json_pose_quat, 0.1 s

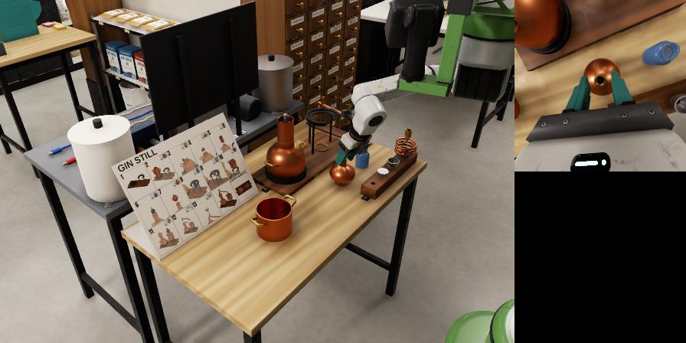R 683 -152 104, 36 -16 -92, -40 -92 0, 40. Base. Camera 278 1081 921, 43 -71 -56, -87 -50 -4
{"arm": {"position": [0.683, -0.152, 0.104], "rotation": [0.042, 0.959, -0.199, 0.199], "gripper": 0.040}, "base": [0.000, 0.000, 0.000]}

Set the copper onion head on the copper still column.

{"arm": {"position": [0.686, -0.154, 0.094]}}
